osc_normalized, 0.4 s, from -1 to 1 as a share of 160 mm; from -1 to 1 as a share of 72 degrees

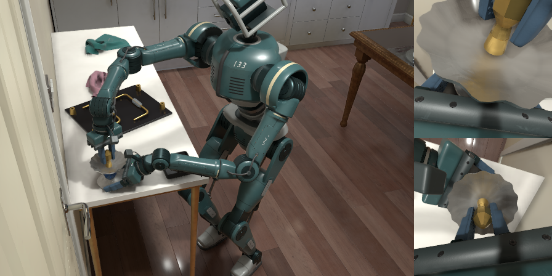R 588 -83 111, 0 0 -100, 100 9 0, 27. L 587 -81 15, 64 -60 -49, -68 -73 0, 94. Base. Camera 1119 964 1066, -55 -58 -60, -75 67 4

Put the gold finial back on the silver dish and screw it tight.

[-0.003, -0.001, 0.000, 0.003, -0.005, -0.664, 1.00, 0.000, 0.000, 0.000, 0.000, 0.000, 0.000, -0.53, 0.000, 0.000, 0.000]
